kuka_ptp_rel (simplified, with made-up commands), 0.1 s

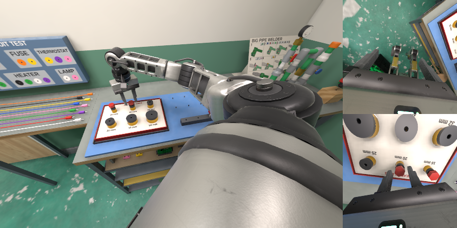R joints 67 44 -60 77 -109 99 46, 525 -304 844, 0 0 -100, 33 94 0, 41. L joints 116 40 -86 111 116 -102 74, 361 136 1057, 0 0 -100, 0 -100 0, 110. Torso joints 340. Base. Head -53 46. Camera 88 -65 1214, 42 -56 -72, -80 -60 0

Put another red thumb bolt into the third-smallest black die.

R: PTP_REL {A1 0.63, A2 0.40, A3 -0.60, A4 0.38, A5 0.65, A6 0.04, A7 -9.22}
